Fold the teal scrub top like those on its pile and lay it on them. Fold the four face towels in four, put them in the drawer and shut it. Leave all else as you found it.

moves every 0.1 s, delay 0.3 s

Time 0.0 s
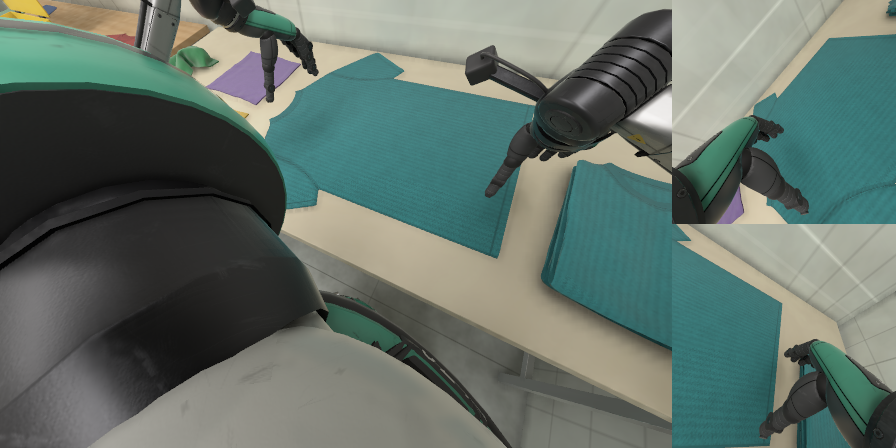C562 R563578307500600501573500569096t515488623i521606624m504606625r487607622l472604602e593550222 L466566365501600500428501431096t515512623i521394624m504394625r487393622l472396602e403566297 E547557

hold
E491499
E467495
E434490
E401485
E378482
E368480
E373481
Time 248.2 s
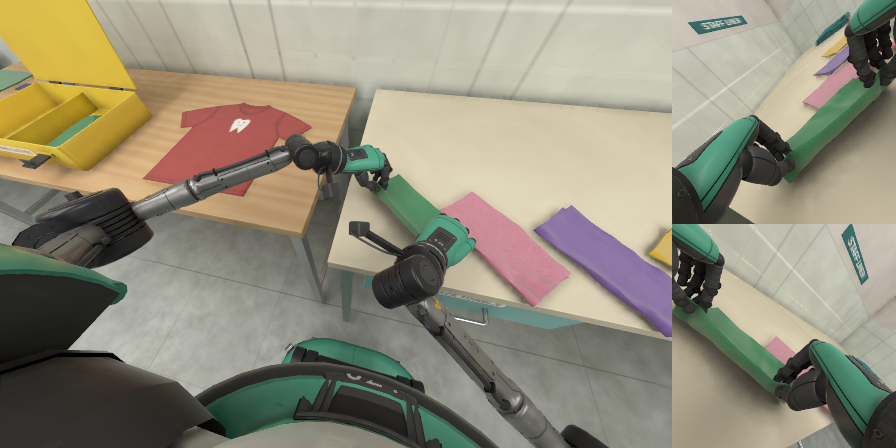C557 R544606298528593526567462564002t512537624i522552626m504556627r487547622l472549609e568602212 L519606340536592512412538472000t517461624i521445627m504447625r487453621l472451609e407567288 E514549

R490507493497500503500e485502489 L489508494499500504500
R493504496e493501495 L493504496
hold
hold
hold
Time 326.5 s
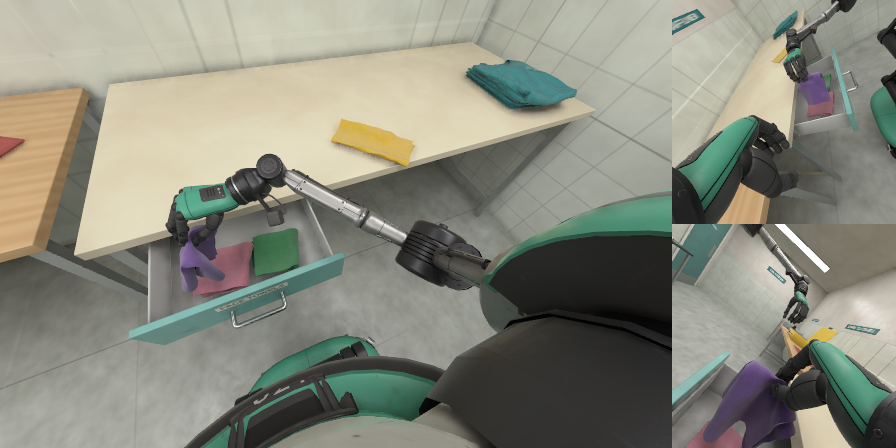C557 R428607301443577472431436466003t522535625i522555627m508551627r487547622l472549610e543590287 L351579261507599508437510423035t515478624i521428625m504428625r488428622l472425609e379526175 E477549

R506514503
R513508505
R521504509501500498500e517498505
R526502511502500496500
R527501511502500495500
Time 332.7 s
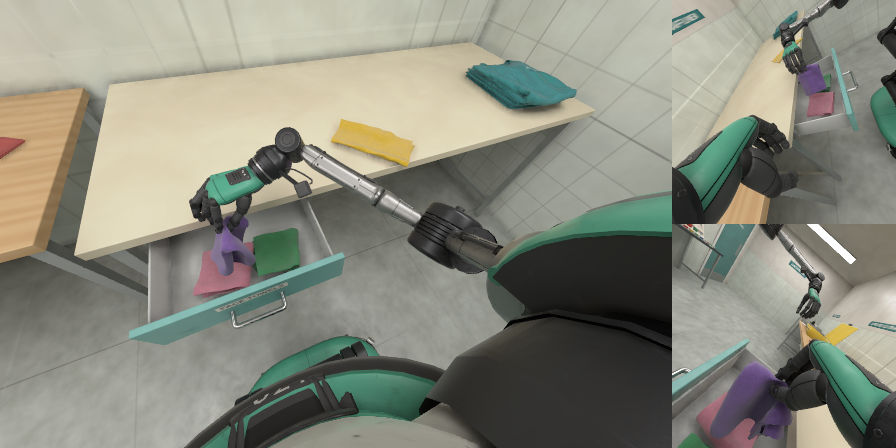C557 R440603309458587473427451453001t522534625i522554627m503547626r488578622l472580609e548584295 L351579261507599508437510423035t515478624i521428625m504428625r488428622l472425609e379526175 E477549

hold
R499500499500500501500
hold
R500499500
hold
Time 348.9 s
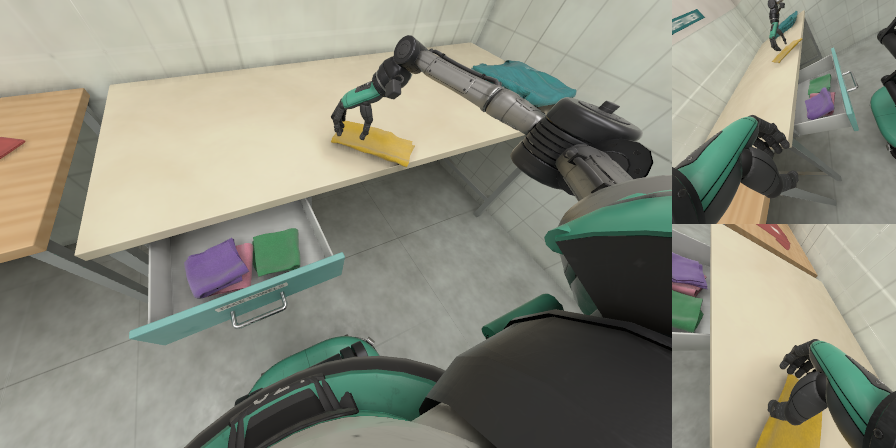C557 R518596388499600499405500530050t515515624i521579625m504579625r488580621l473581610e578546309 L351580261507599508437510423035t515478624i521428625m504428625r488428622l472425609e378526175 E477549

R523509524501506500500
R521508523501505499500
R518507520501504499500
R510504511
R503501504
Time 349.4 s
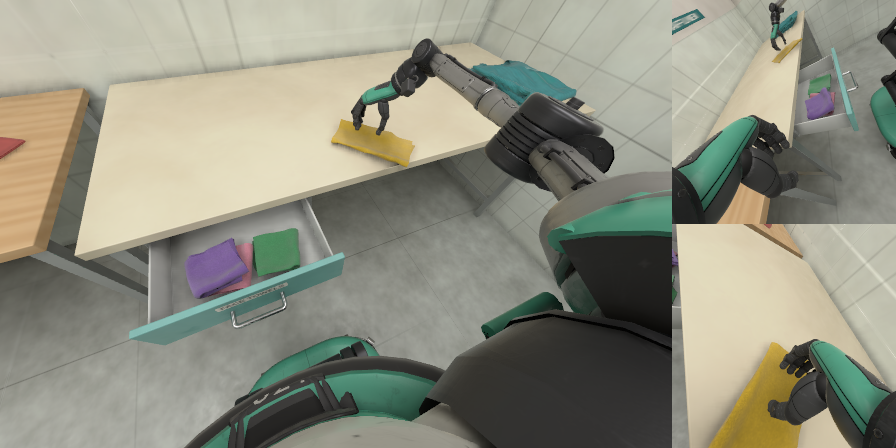C557 R532601402500600500409500541050t515515624i521579625m504579625r488580621l473581610e567546313 L351579261507599508437510423035t515478624i521428625m504428625r488428622l472425609e378526175 E477549

hold
hold
hold
R498499499 B500498500
R496499498 B500496500
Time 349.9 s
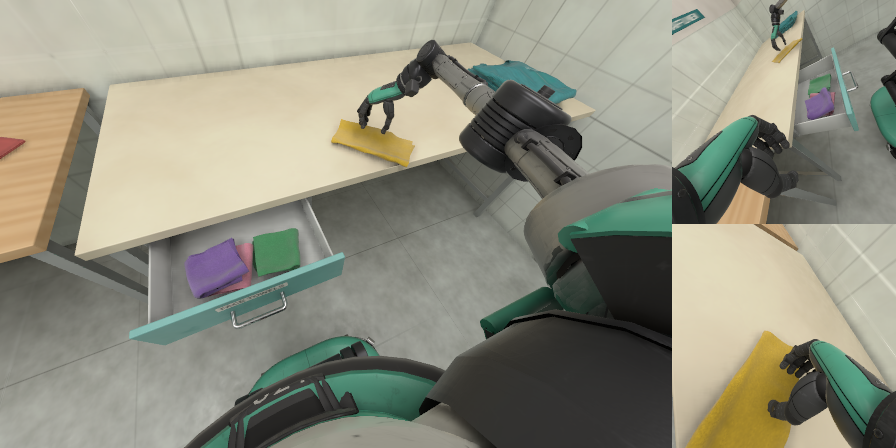C557 R534602404500600500409500542050t515515624i521579625m504579625r488580621l473581610e560544315 L351579261507599508437510423035t515478624i521428625m504428625r488428622l472425609e378526175 E477549

R495500497 B500493500
R492501496 B500491500
R490501496 B500488500
R489500495 B500487500
R487500494 B500486500
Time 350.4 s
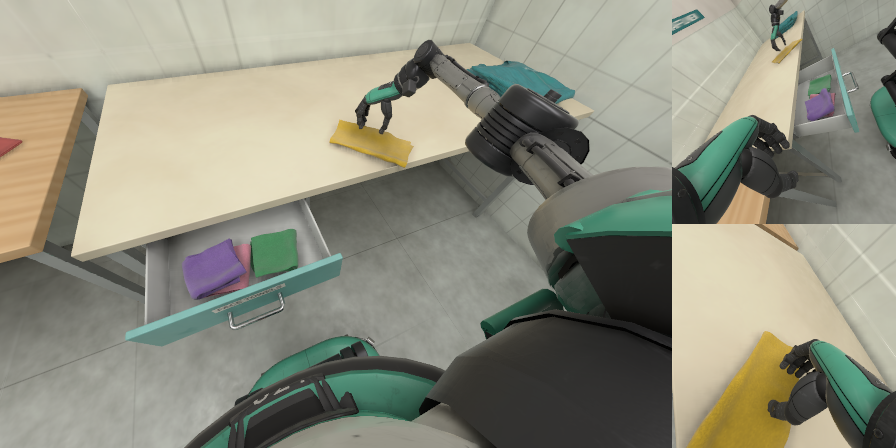C557 R530602403500600500409500542050t515515624i521579625m504579625r488580621l473581610e563546314 L351579261507599508437510423035t515478624i521428625m504428625r488428622l472425609e378526175 E477549

R487500493e509499499 B501486500
R487499494 B501485500
R488499495 B500486501
R489500495 B500487501
R490499494 B500489500
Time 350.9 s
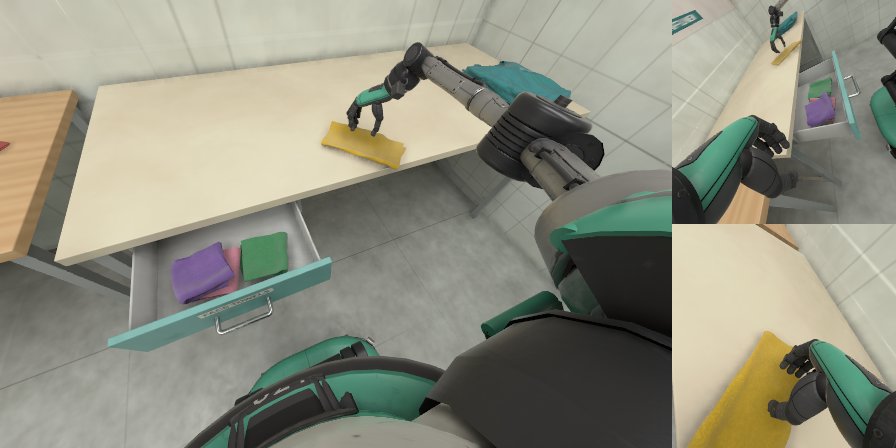C557 R524602400500600500409500542050t515515624i521579625m504579625r488580621l473581610e568546313 L351579261507599508437510423035t515478624i521428625m504428625r488428622l472425609e379526175 E477549

R491499496 B500491500
R494500497 B500493500
hold
hold
hold
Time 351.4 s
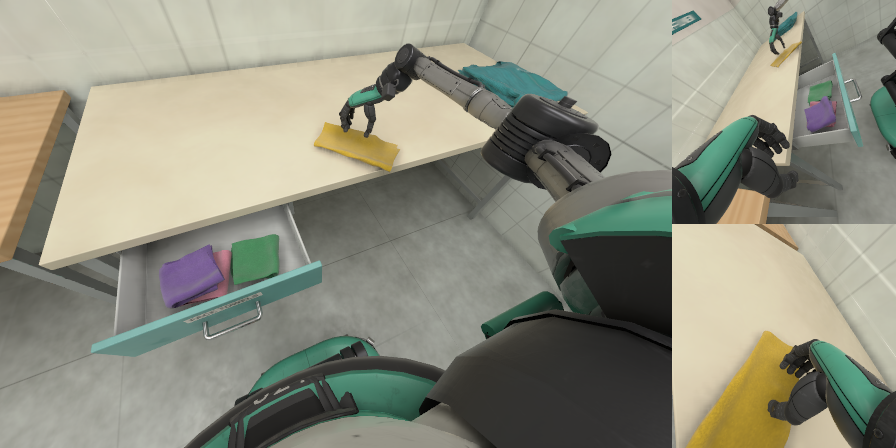C557 R519602398500600500409500542050t515515624i521579625m504579625r488580621l473581610e569546312 L351579261507599508437510423035t515478624i521428625m504428625r488428622l472425609e378526175 E477549

R500504499
R502509499
R503513500
R503514500
R503515499
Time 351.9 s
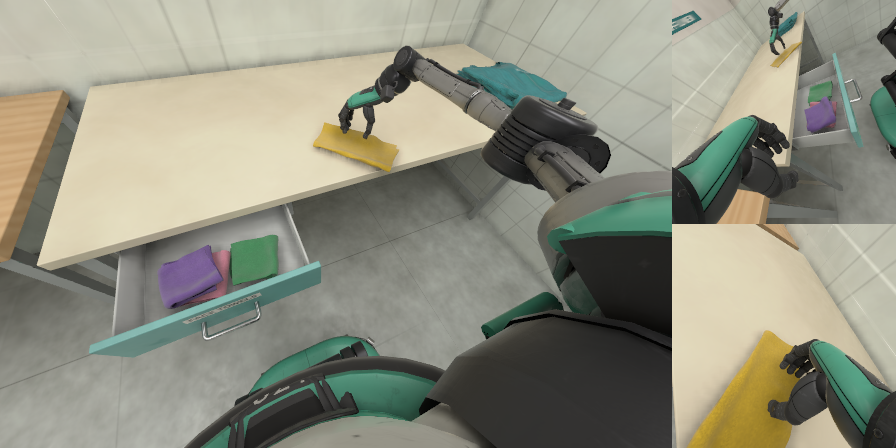C557 R519604397500600500409500542050t515515624i521579625m504579625r488580621l473581610e570547312 L351579261507599508437510423035t515478624i521428625m504428625r488428622l472425609e379526175 E477549

R503514499
R503513499500501500500
R502511499
R501506500
hold
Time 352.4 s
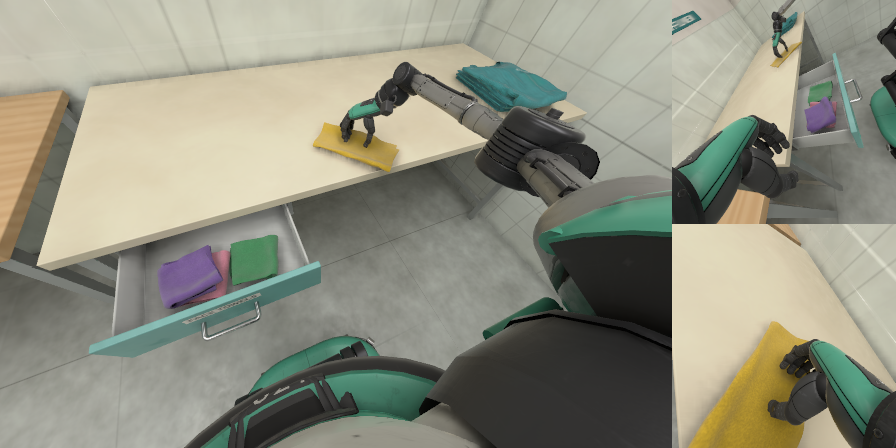C557 R521611397500600500410500543050t515515624i521579625m504579625r488580621l473581610e569551311 L351579261507599508437510423035t515478624i521428625m504428625r488428622l472425609e379526175 E477549

hold
Rt501499500
R502504499t501504500i500497500m500497500r500497500l500499500
Rt500506500i500495500m500495500r500495500l500497500
Rl500496500
Rt500505500i500495500m500495500r500495500
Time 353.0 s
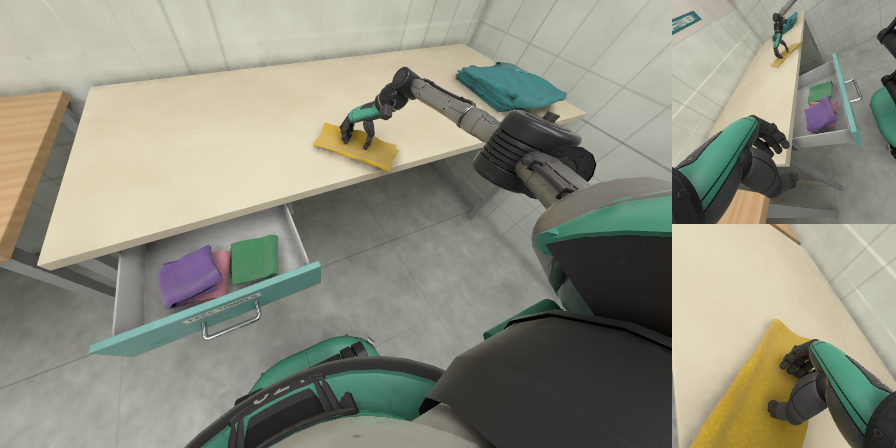C557 R521612398500600501410499543050t515514624i521579625m504579625r488580621l473581610e568551312 L351579261507599508437511423035t515478624i521428625m504428625r488428622l472425609e379526175 E477549

Rt500504500i500495500m500495500r500495500l500496500
Rt500504500i500495500m500495500r500495500
Rt500504500i500495500m500495500r500495500l500496500
Rt500505500i500495500m500495500r500495500l500496500
Rt500505500i500495500m500495500r500495500l500496500
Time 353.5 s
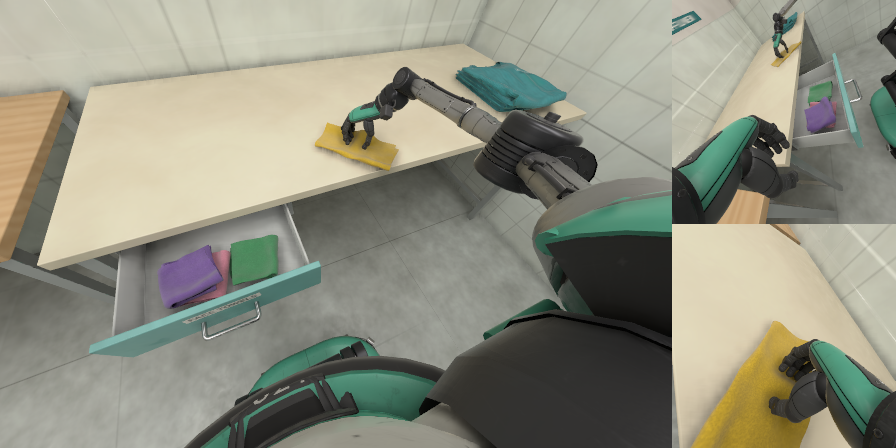C557 R521612398500600501410499543037t515520625i521572625m504571625r488571621l473575609e569551312 L351579261507599508437511423035t515478624i521428625m504428625r488428622l472425609e379526175 E477549

Rt500506500i500495500m500496500r500495500l500496500
Rt500506500i500495500m500496500r500495500l500495500
Rt500506500i500495500m500496501r500495500l500495500
Rt501507500i500494500m500496501r500495500l500495500
Rt501507499i500494500m500495500r500495500l500494500
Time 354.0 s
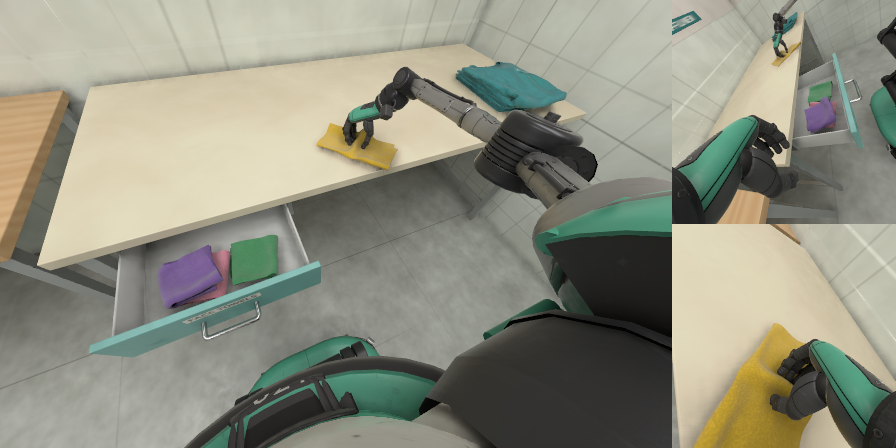C557 R521612398500600501410500543024t514525625i521565626m504564625r488564621l473569610e569551312 L351579261507599508437511423035t515478624i521428625m504428625r488428622l472425609e379526175 E477549

Rt500508500i500494500m500494500r500495500l500495500
Ri500493500m500494500r500495500l500494500
Rt500507499i500493499m500494499r500495500l500494500
Rt500503499i500492499m500494500r500495500l500494500
Ri500495499m500494499r500495500l500494500
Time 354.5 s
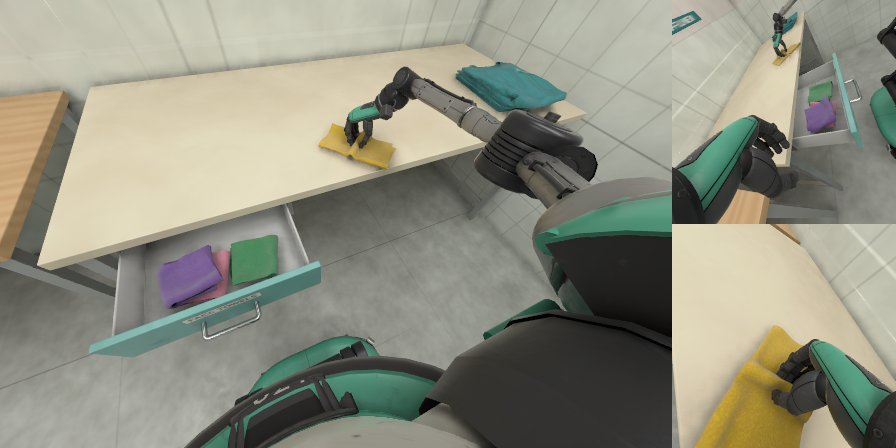C557 R521612398500600501410500543013t515531625i521558626m504558626r488557622l473561610e569551312 L351579261507599508437511423035t515478624i521428625m504428625r488428622l472425609e379526175 E477549

Ri500497499m500493499r500495500l500494500
Rt500508498i500496499m500498499r500495500l500495499
Rt501521494i499489496m501496497
Rt503533488i499482493m501492496
Rt505541481i498478490m501489495r500499499
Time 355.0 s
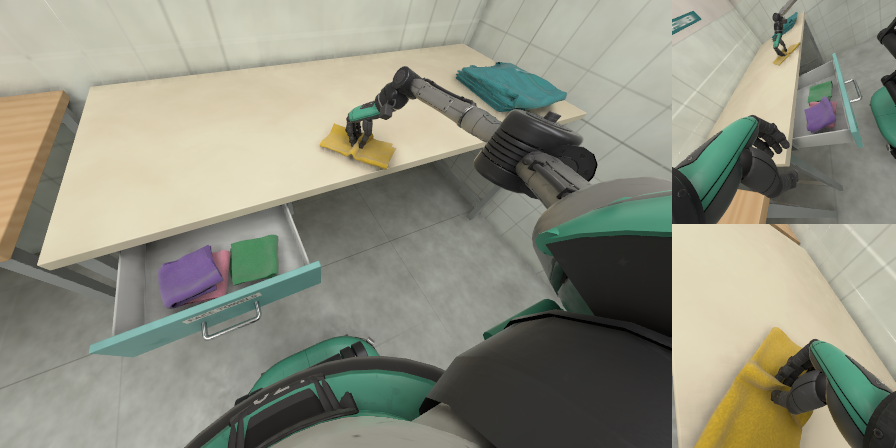C557 R521612398500600501410499543009t515529626i521554626m503553626r487549622l473550609e569551312 L351579261507599508437511423035t515478624i521428625m504428625r488428622l472425609e379526175 E477549

hold
R501505499t503540481i493481491m501489494
Ri496479490
hold
Rt504540481
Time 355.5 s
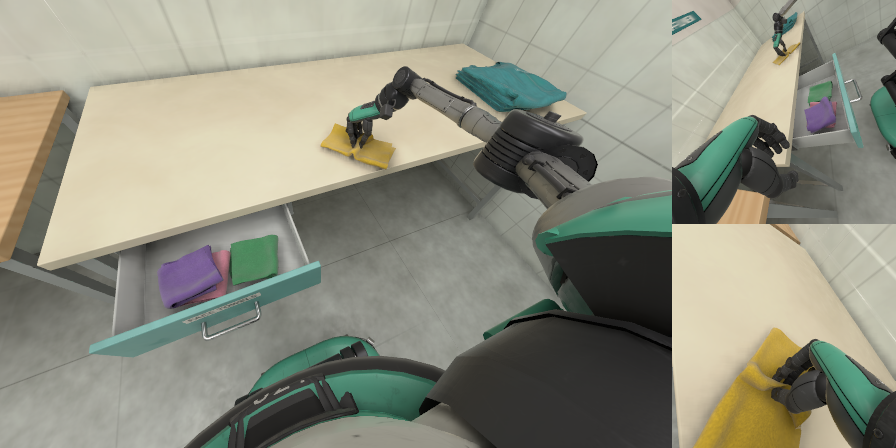C557 R521612397500600501410500543005t515532625i522552626m503552626r487548622l473549609e569551312 L351579261507599508437511423035t515478624i521428625m504428625r488428622l472425609e379526175 E477549

Rm502489495
hold
R501499500i497478490
R501488500
R501478500t504540481
R500470500m499488495
R500468500m499488494
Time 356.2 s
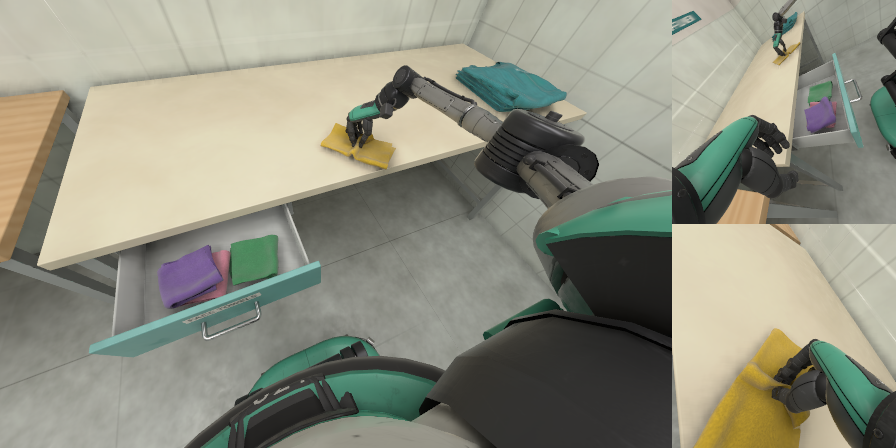C557 R521610397500600500410500543005t516532625i522551626m506552626r487548622l473549609e570550311 L351579261507599508437510423035t515478624i521428625m504428625r488428622l472425609e378526175 E477549

R500468500t504541481
R500469500e504485501
R500470500i496478489e503485502
R499470497500498500500
R498469493500496500500
